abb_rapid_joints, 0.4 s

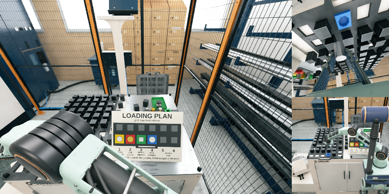R joints -67 51 0 73 -44 53 96, 426 554 129, 58 -4 -82, 5 100 -2, 34. Torso joints 450. Base. Camera 9 131 708, 84 -4 -54, -5 -100 0
MoveAbsJ [-67.4,51.2,0.1,72.7,-43.8,52.7,96.3], vmax, fine, tool0;
g_MoveTo 34.3;
Set_torso [450.1];
Set_base [0.0,0.0,0.0];

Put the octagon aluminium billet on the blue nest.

MoveAbsJ [-72.6,57.7,0.0,67.9,-44.2,53.1,100.4], vmax, fine, tool0;
g_MoveTo 25.5;
Set_base [0.0,0.2,0.0];
